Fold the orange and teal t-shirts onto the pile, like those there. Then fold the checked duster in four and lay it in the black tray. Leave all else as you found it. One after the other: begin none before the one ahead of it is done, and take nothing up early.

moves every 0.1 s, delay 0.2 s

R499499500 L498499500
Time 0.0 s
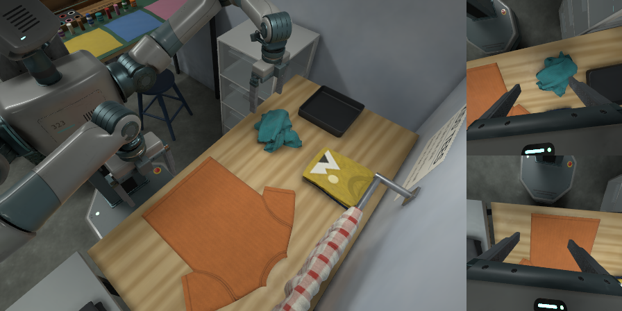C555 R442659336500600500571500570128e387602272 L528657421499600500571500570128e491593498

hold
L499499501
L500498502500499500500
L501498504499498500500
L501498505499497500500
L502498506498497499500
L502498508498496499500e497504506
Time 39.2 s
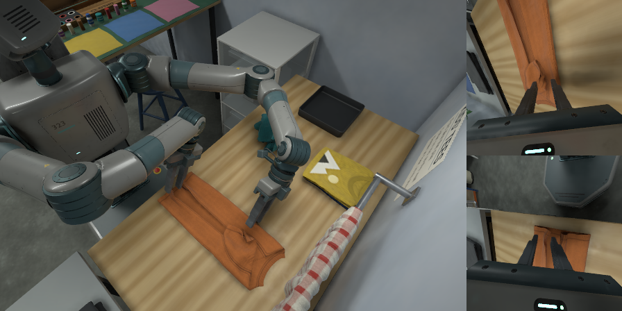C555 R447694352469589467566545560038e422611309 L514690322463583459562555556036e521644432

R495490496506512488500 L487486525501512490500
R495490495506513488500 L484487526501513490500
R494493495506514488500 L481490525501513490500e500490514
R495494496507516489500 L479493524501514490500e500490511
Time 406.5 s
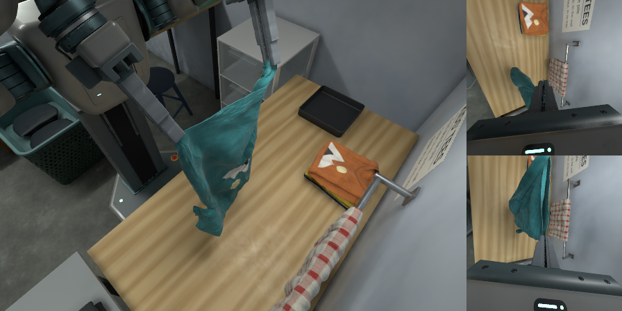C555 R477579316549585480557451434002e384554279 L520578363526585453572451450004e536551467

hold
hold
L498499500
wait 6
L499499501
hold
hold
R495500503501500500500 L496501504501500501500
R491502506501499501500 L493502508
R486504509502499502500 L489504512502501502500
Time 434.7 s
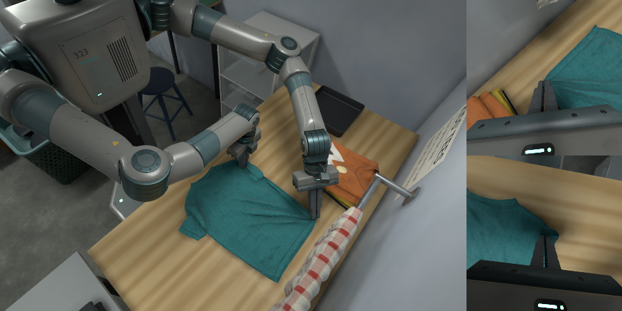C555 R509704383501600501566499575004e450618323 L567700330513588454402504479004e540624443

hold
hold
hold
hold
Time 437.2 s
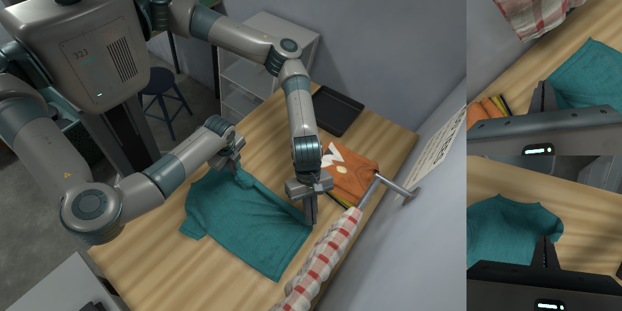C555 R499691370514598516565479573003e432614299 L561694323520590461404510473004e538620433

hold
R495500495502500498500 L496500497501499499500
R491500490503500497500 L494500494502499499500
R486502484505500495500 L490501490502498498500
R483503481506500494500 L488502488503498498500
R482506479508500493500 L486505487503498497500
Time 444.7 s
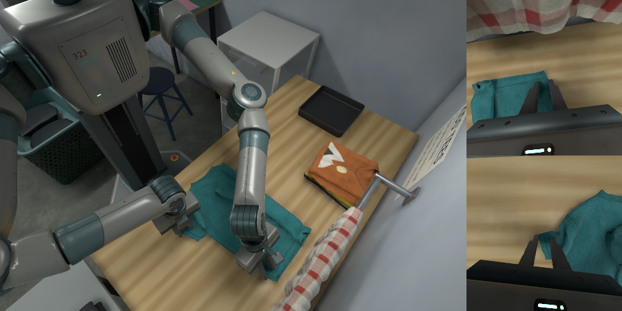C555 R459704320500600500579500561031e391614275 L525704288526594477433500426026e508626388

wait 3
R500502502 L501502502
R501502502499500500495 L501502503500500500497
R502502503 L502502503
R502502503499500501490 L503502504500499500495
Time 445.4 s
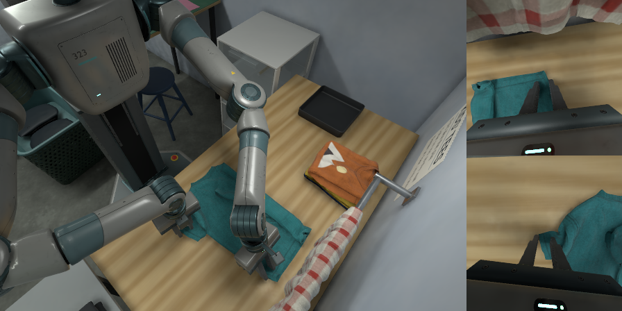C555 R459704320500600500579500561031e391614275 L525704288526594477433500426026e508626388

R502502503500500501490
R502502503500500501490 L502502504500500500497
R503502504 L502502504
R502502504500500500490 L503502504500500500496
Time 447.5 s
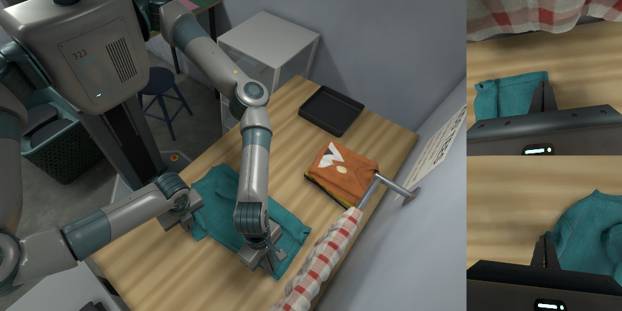C555 R462704322500600499579500562004e394614276 L527704290526594477433500426002e510626390

hold
hold
R500501502
hold
R500502502
hold
hold
hold
hold
hold
hold
hold
R500501501
hold
R500502501
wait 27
L500503502
Le497496496
Le498492495
Le499489495
R499497502500500501500 L501502502500500501500
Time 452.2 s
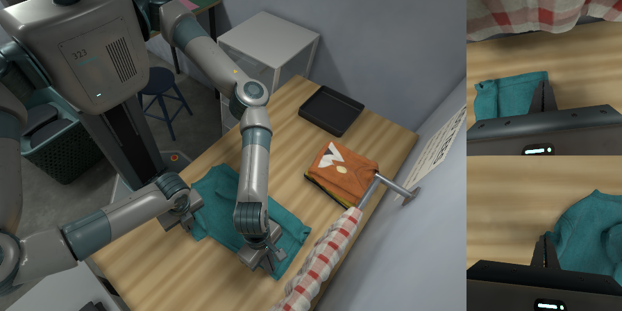C555 R462704322500600499579500562004e395614276 L527704290526594477433500426002e510626390

R499487502499500502500 L501499502498500502500
R500478503498500503500 L501497503497500503500
R500472504497500503500 L501494503496500503500
R500470505497500503500 L501492503495500503500
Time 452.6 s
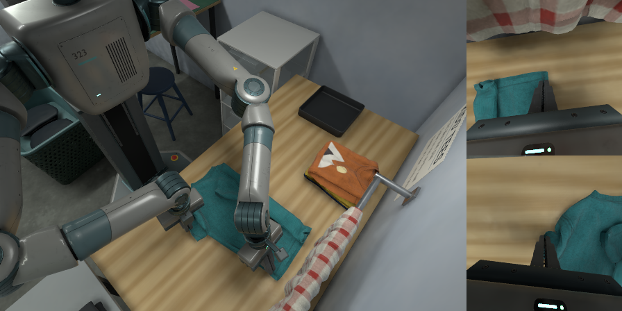C555 R462702322499600499579501562004e395613276 L527704290525594476433498425002e511622390

R500469505496500503500 L501491503495499503500
R502469506496499504500 L502491504494499504500
R504470508495499505500 L502492504494500505500e512499514
R507471512494499506500 L504492505493500506500
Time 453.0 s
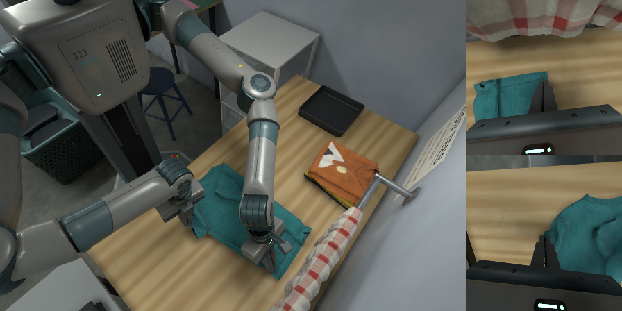C555 R462692323496600495579506561004e398607276 L527702290521593471434492425002e515622394

R512471518493499507500 L505491506493500506500
R518473525492498507500 L508491509492500506500
R525475531491498508500 L509492510492500507500
R528481535491498509500 L510494511491500507500
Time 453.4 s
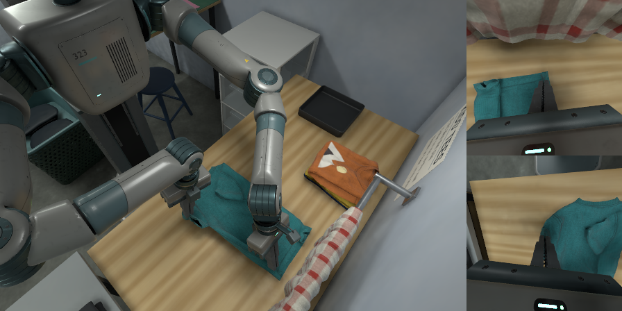C555 R465682327489599488577516562004e408600280 L529699292515592464435482426002e520622400

R529489536491497509500 L509496511491500508500
R528499536491497509500 L509499511491500508500
R527507535491497508500e553500554 L507500510491500508500
R525513534492497508500e549496557 L507501509491500507500
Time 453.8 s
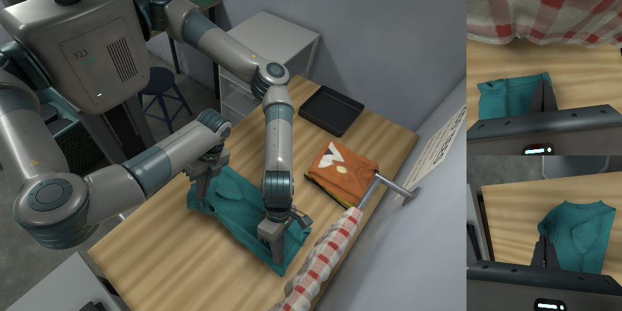C555 R475676339479595478573531562003e428596293 L532698295507589454437468429002e526624409

R524516531492497508500e545499558 L506502509492500507500
R521517527492497508500 L506503508493500506500
R518519523493497507500 L505502506493500506500
R515520519494498506500 L504503505494500505500
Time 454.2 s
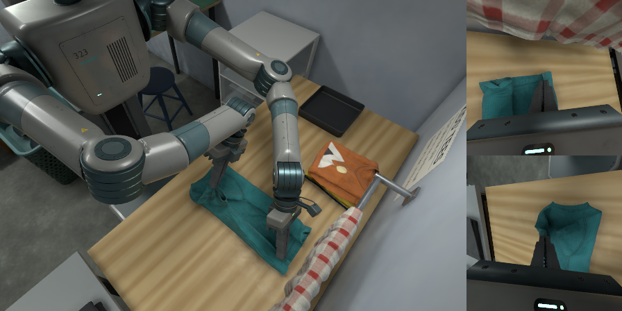C555 R484681350470590467566544560003e445595312 L535698298499584446441456433002e530629418

R512522516495498505500 L503503504494500504500
R510523514495498505500 L503503504495500504500
R508523513495498504500 L502503504496500503500
R507522511495499504500 L502502503496500503500
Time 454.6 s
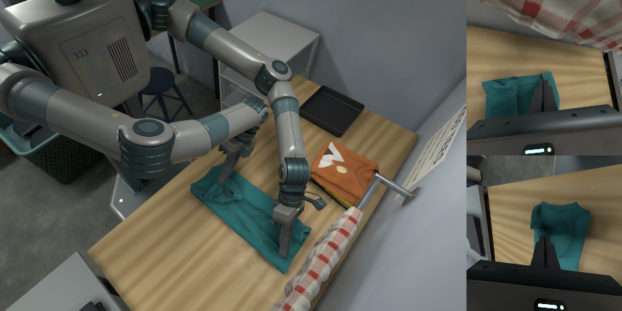C555 R490688356463584460561554558003e455601328 L537700300494580440444448436002e531632424

R506522509496499504500 L501503503496500503500e500504504
R505518506497499503500
R502511504 L500501501
hold
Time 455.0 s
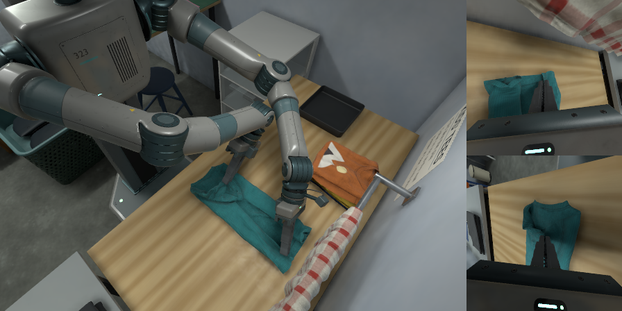C555 R493696360459579455557561556003e459608340 L538701301491576436446442439002e531635427

L498499500
hold
hold
hold
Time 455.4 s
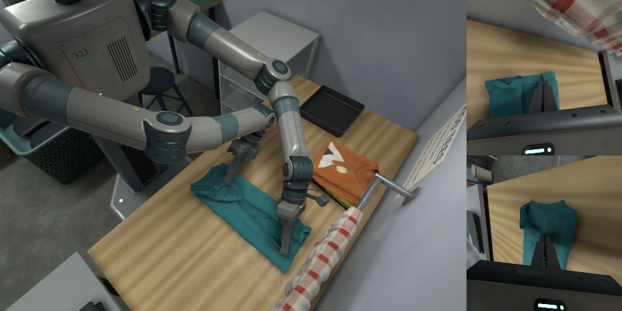C555 R493698361458579454556562555003e460611344 L538701301491576436446442439002e531635428

hold
R498499499 L497499499
R497499498
hold
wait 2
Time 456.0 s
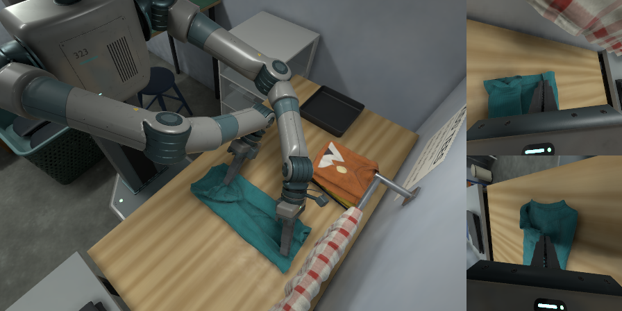C555 R493698360458579454556562555003e460611343 L538702301491576436446442439002e531635427

hold
R501499504502500498500
R504499507505500495500
R508499511508500492500
R509499513509500491500
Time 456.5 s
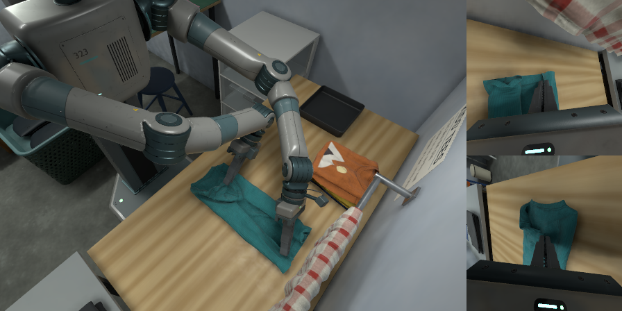C555 R493698361459580455557560556003e460611343 L538702301491576436446442439002e531635427

R509499513509500491500
R507499511508500492500
R504499507506500495500
hold
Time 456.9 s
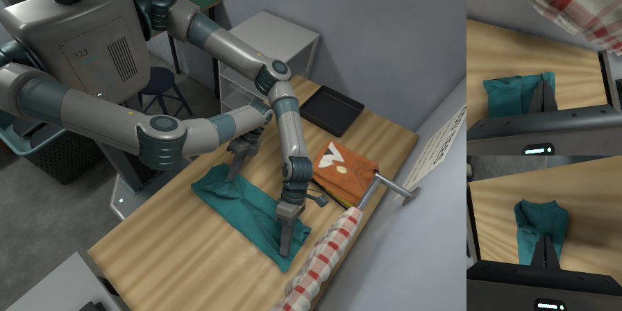C555 R497699365468587464562548562003e458609338 L538702301491576436446442439002e531635427

hold
R499499501
hold
hold
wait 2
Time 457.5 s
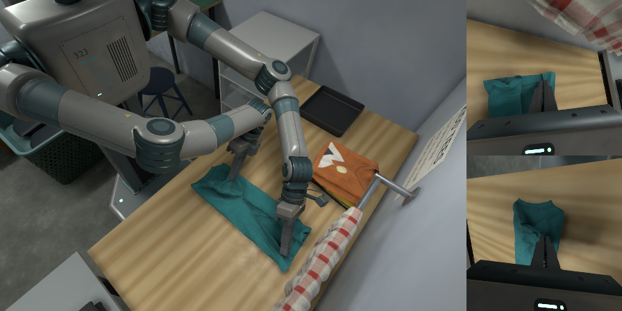C555 R498699366471590467564544563003e458608336 L538702301491576436446442439002e531635427

hold
R495496496
R491492492
R486489487499500500500
R482488485
R478487482499500501500
R476487480498500502500
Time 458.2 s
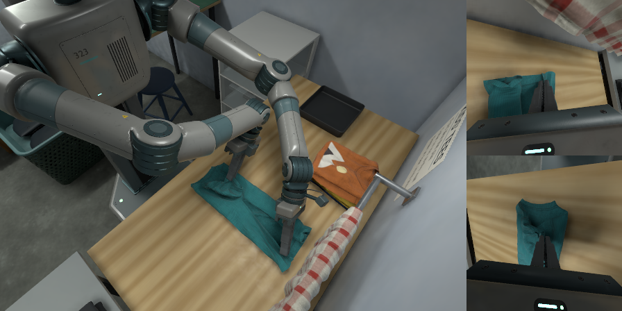C555 R496697364471590467564544563003e456607333 L538702301491576436446442439002e531635427

R479490483497500503500
R484495490496500503500
R494503500496500504500
R502510508496500504500
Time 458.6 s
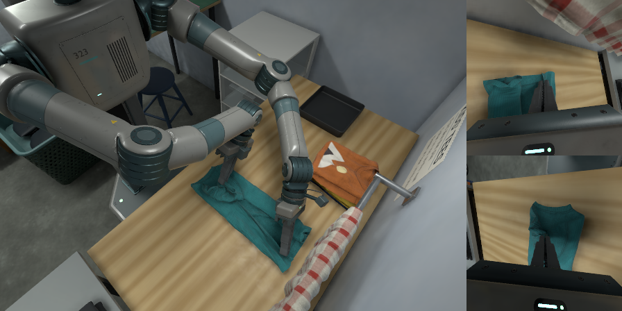C555 R489693358470589465563546563003e453603325 L538702301491576436446442439002e531635427

R509515514496500504500
R512516516496500503500
R509511513
hold
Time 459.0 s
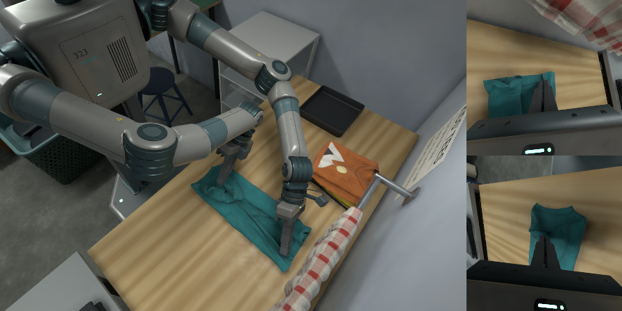C555 R488695359465585461560552560003e456606331 L538702301491576436446442439002e531635428

R500501502
hold
hold
R499498500500500500525 L499497500500500500525
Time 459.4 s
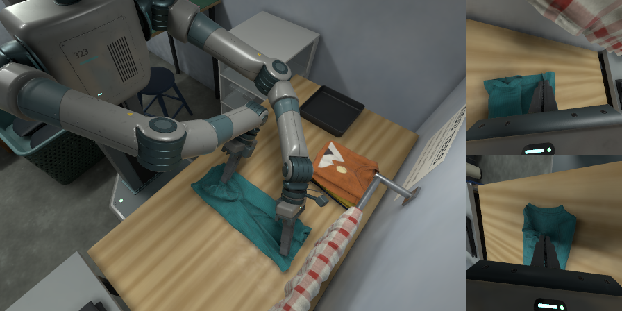C555 R491699363464584459560555559003e458609337 L538702301491576436446442439002e531635427

R499497500
R499496499 L499496500
L499498501500500500500
R499497499
